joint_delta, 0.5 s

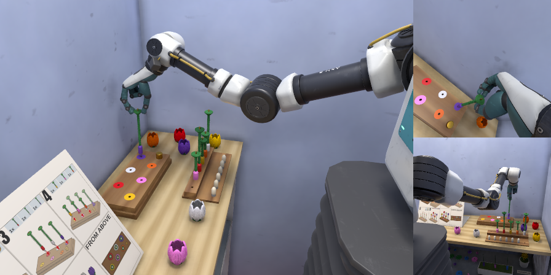R joints 56 18 57 21 -78 -16, 670 -382 206, 0 0 -100, 99 10 0, 22, tips 15 29 125, 24 65 125, 7 66 125, -10 41 62, -21 40 56. Torso joints 418. Base. Camera 292 452 597, 16 -86 -48, -98 -20 3

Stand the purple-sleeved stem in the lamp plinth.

R494501508501499502485t500504499i500499500m500499500r500500500l500500500 B500500500
